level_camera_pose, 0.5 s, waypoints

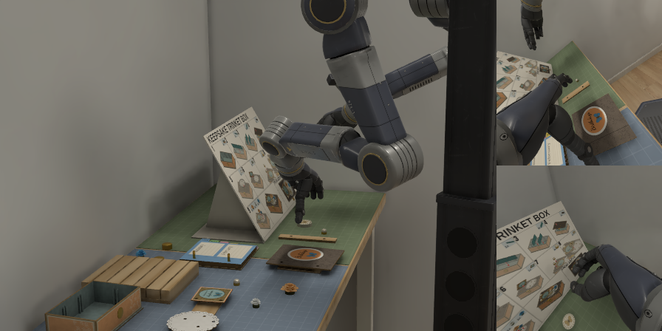R 157 478 2135, -64 76 -4, -6 1 100, 15, tips 16 32 124, 24 62 125, 7 62 125, -10 40 66, -21 39 60. L 125 558 1791, 8 100 3, -33 5 -94, 96, tips 15 36 106, 21 -130 107, 4 -131 108, -12 -131 104, -30 -124 85. Base. Camera 678, -1 24 97, 100 2 0
R539619784436576496494501600015t500500500i500500500m500500500r500500500l500500500 L531639698508600503467505406096t500500500i500500500m500500500r500500500l500500500 B500500500

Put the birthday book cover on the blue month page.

R539635783436576496494501600015m500501500 L531654698l500498499
